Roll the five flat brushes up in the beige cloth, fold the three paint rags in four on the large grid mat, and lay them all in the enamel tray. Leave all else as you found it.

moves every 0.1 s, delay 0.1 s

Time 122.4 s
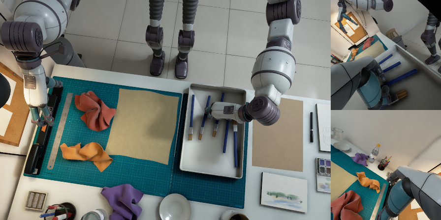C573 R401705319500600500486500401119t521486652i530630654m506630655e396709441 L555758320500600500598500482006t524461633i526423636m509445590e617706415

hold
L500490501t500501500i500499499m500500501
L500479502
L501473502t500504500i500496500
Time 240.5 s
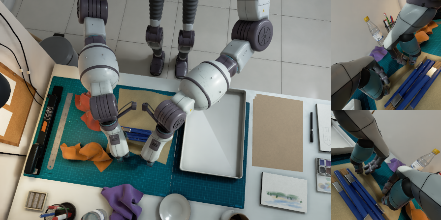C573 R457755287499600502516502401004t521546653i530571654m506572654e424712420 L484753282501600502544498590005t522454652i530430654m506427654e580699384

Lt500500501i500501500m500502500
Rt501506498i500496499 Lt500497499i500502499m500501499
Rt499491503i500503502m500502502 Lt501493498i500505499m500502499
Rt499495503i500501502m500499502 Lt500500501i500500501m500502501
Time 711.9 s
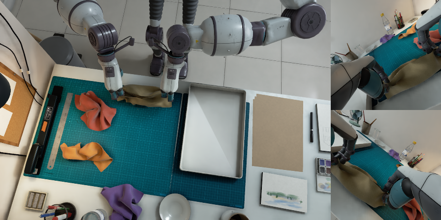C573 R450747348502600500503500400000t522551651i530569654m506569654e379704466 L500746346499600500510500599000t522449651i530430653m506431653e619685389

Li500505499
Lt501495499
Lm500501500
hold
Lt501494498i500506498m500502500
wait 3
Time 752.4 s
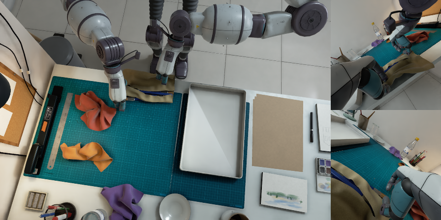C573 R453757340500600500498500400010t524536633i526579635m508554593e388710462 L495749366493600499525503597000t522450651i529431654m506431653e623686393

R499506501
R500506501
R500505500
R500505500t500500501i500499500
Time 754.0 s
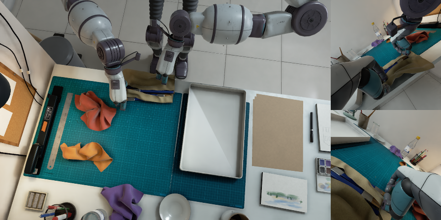C573 R453759340500600500498500400000t525546630i527570633m509554582e389711463 L495749366493600499525503597000t522450651i529431654m506431653e623686393

Rt500503500i500497499
Ri500499500m500502499
Rt500500501i500500501m500501501
Ri500500501m500500503
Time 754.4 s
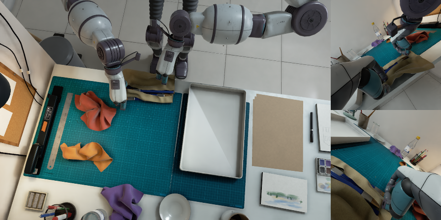C573 R453760340500600500498500400000t524549631i528568633m509556579e389711463 L495748366493600499525503597000t522450651i529431654m506431653e623686393

Rt500500501m500499504
Ri500499500m500499504
hold
Rm500500502
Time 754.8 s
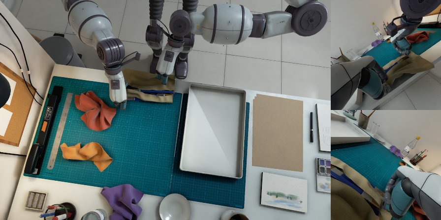C573 R453759340500600500498500400000t524549631i528568634m509555583e389711463 L495748366493600498525503597000t522450651i529431654m506431653e623686393

Rt500501501i500499500
Rm500500501
Rt500501500i500498500
Rt500501500
hold
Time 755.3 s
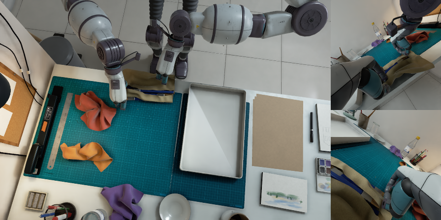C573 R453759340500600500498500400000t524549632i528567634m509555585e389711463 L495748366493600499525503597000t522450651i529431654m506431653e623686393

Rt500501500
Ri500498499
hold
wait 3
R500499501506500500500e497496489
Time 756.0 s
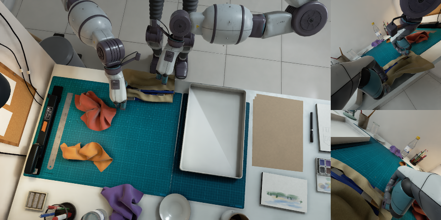C573 R453759340500600500498500400000t524549632i528567634m509554585e389711463 L495748366493600499525503597000t522450651i529431654m506431653e623686393

R500497503512500500500
R499495503514500500500t500502499
R500495504514500500500i500497499m500500499
R501496503509500500500t501503499
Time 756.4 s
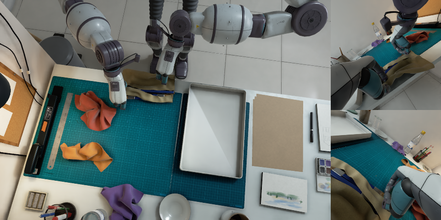C573 R453759342500599513498513401000t524549632i528567634m509554585e388709457 L495748366493600498525503597000t522450651i529431654m506431653e623686393

R501500502504500500500t501503499i501496499m500500498
R501503501t501504499i501496498m500501497
R500503501t501505498i501495498
R500503501t500504499i500497499m500500496
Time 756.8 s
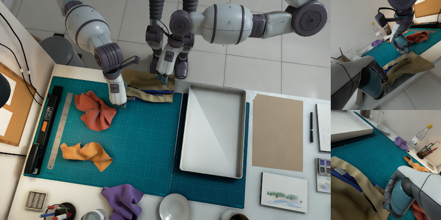C573 R453758343500598521498521402000t524550632i528566635m509555583e389709453 L495749366493600499525503597000t522450651i529431654m506431653e623686393

R500503501t501506498i501495498m500501497
R499503499
R499503497i501495497
R499503496
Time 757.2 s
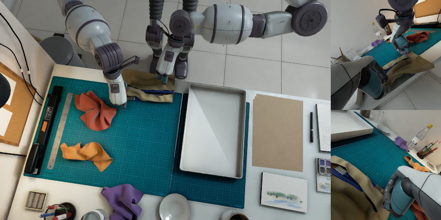C573 R453759343501598520498520402000t524550632i528565635m509556579e389709454 L495748366493600498525503597000t522450651i529431654m506431653e623686393

R498502496
R498502496
R498502496
R499501496i501495498
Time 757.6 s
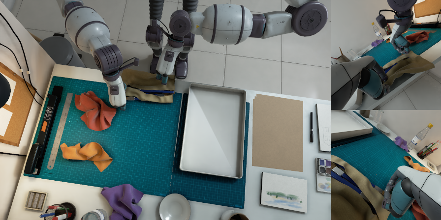C573 R453759342500598521498521402000t524550632i528565634m509556579e390709453 L495749366493600499525503597000t522450651i529431654m506431653e623686393

R498501496
R498501495
R498501495
R499500496t501506497
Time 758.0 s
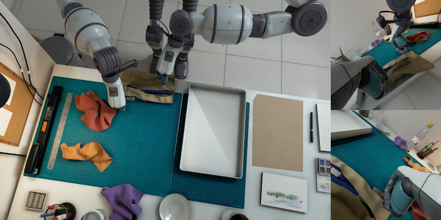C573 R452759340500598521498521402000t524550633i528565634m509556579e390709451 L495748366493600499525503597000t522450651i529431654m506431653e623686393

R499499496t500502499i500499499m500500498
R499495497t500500499i500501500m500499501
R500491499m500499503
R500489500m500499505
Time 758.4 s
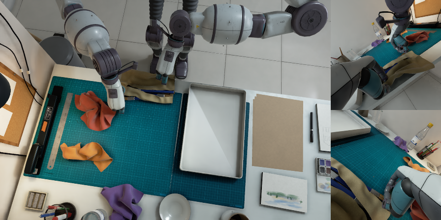C573 R451759338500598521498521402000t524550633i528566635m509556578e390709450 L495748366493600499525503597000t522450651i529431654m506431653e623686393

R500490500m500499504
R499493499497498500500t500499500i500501500m500499505
R500496499494497500500t500498500i499503500m500500507
R500499499493496500500t500493501i499507501m500500508
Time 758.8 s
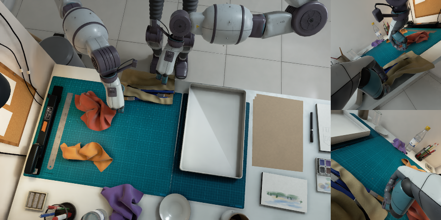C573 R451755338500598520498520402000t524549632i528567635m509555583e389708450 L495748366493600499525503597000t522450651i529431654m506431653e623686393

R500499498493496499500t500497501i499503501m500500507
R499500498493496499500t500495501i499505500
R499500498493496500500t500498500i500502499
R499499498492496500500t500495500i499505500
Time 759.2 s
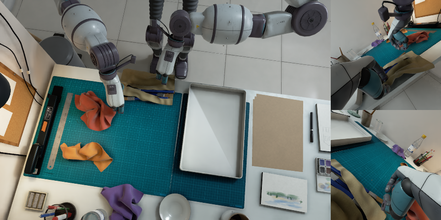C573 R451754337500600509504509401000t524544633i527572636m509554593e387707454 L495748366492600499525503597000t522450651i529431654m506431653e623686393

R500499498493496499500t500493500i499507500
R500500500496498499500t500492500i499507500
R500500500498499500500t500495500
hold
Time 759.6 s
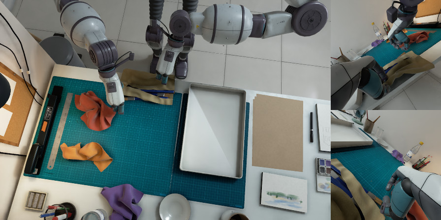C573 R451754336500600501509501400009t524537633i526580635m509554593e385707458 L495748366493600499525503597000t522450651i529431654m506431653e623686393

hold
hold
hold
R501500504503502500500
R502500509506503500500
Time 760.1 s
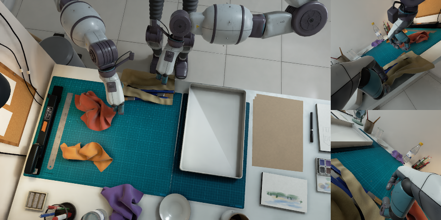C573 R451754336500600500509500400012t524535633i526582635m509554593e385707458 L495748366493600499525503597000t522450651i529431654m506431653e623686393

R503500511508503500500
R503500511508503500500
R503500511508504501500
R503501511509504501500
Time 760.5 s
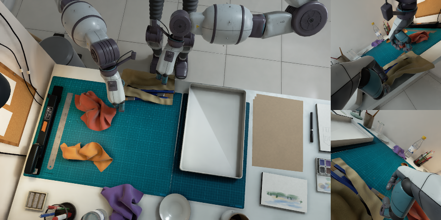C573 R452754340500600509505509401012t524535633i526582635m509554593e386707457 L495748366493600499525503597000t522450651i529431654m506431653e623686393

R503501510509504500500
R503501510508503500500
R502502507
R501504504
